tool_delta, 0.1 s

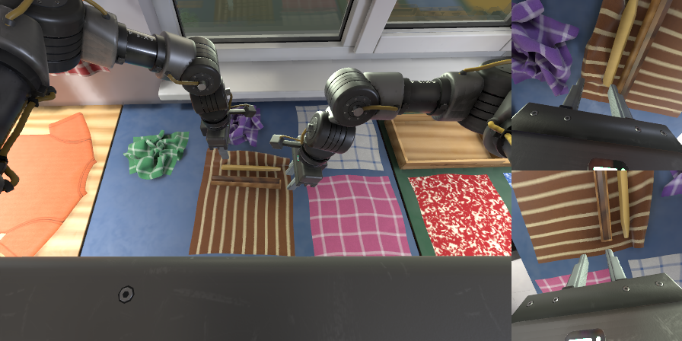R 94 600 294, -24 97 -1, -3 0 100, 33. L -88 616 404, 7 100 0, -3 0 -100, 44. Base. Head 0 62. Camera 1474, 0 88 47, 100 0 0

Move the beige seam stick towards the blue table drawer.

R500500500 L500502499500500501500 B500500500 E499500
